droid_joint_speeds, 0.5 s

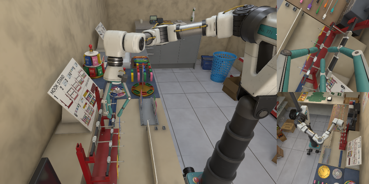R joints 73 30 -74 102 78 -82 70, 607 9 312, 9 29 -95, 100 -3 9, 32, tips 0 -23 200, 19 11 199, -20 11 199. Torso joints 523. Base. Camera 531 526 760, -5 -83 -55, -100 6 0

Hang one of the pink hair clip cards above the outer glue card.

[-0.18, 0.45, -0.04, 0.49, -0.13, -0.03, 0.05, 0.82, 0.000, 0.000, 0.000, 0.000, 0.000, 0.000, 0.000, 0.000, 0.000, 0.000, 0.000, 0.000, 0.000]
